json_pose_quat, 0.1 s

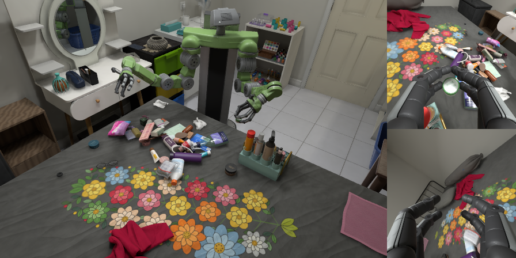R 612 -500 462, 97 17 -17, -2 -65 -76, 40, tips 18 -28 147, 18 28 146, -18 28 147, -18 -28 147. L 576 146 331, 33 -73 -60, -86 -49 12, 0, tips 18 6 146, 18 -7 146, -18 -24 147, -18 23 147. Base. Camera 1780 2 1163, -78 -7 -62, -12 99 3
{"right": {"position": [0.612, -0.500, 0.462], "rotation": [0.326, -0.719, 0.265, -0.554], "gripper": 0.040, "thumb": [0.018, -0.028, 0.147], "index": [0.018, 0.028, 0.146], "middle": [-0.018, 0.028, 0.147], "ring": [-0.018, -0.028, 0.147]}, "left": {"position": [0.576, 0.146, 0.331], "rotation": [0.270, 0.785, -0.428, 0.359], "gripper": 0.000, "thumb": [0.018, 0.006, 0.146], "index": [0.018, -0.007, 0.146], "middle": [-0.018, -0.024, 0.147], "ring": [-0.018, 0.023, 0.147]}, "base": [0.000, 0.000, 0.000]}

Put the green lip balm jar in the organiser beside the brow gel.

{"right": {"position": [0.612, -0.500, 0.461], "gripper": 0.041, "thumb": [0.018, -0.029, 0.146]}, "left": {"position": [0.576, 0.202, 0.330], "rotation": [0.264, 0.790, -0.412, 0.369], "thumb": [0.018, 0.003, 0.145], "index": [0.018, -0.004, 0.144], "middle": [-0.018, -0.018, 0.146], "ring": [-0.018, 0.017, 0.145]}}
